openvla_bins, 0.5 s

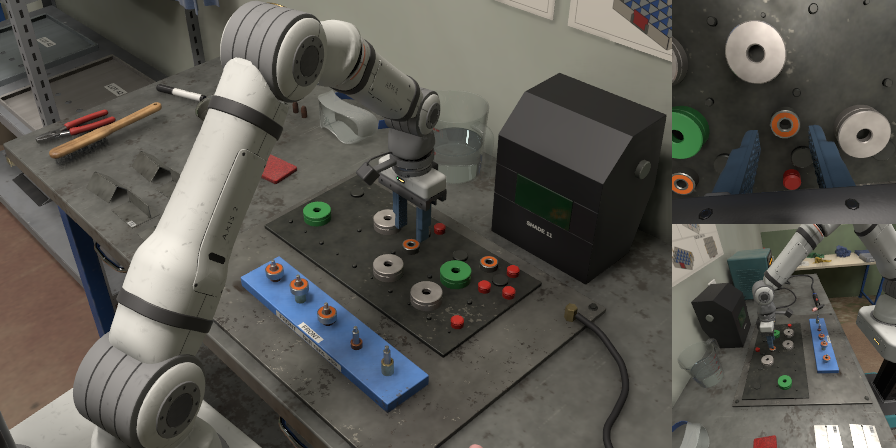R 126 5 1385, 5 79 61, -64 -44 63, 40. Base. Camera 1823, -5 -79 -61

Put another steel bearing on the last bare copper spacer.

129 141 138 128 128 128 94 128 128 128
